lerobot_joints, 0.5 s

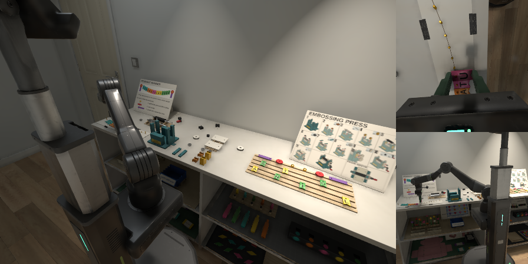R joints -66 66 37 0 77 156, 410 625 45, 0 0 -100, -100 0 0, 45. Torso joints 401. Base. Camera -307 -489 654, 75 45 -49, 53 -85 1
{"j1.pos": -65.9, "j2.pos": 66.0, "j3.pos": 37.2, "j4.pos": 0.2, "j5.pos": 76.9, "j6.pos": 156.0, "grip.pos": 41, "t1.pos": 400.8, "forward.pos": 0.0, "left.pos": 0.0, "turn_left.pos": 0.0}

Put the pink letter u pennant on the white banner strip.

{"j1.pos": -66.1, "j2.pos": 68.8, "j3.pos": 33.1, "j4.pos": 0.0, "j5.pos": 77.8, "j6.pos": 156.3, "grip.pos": 32, "t1.pos": 400.8, "forward.pos": 0.0, "left.pos": 0.0, "turn_left.pos": 0.0}
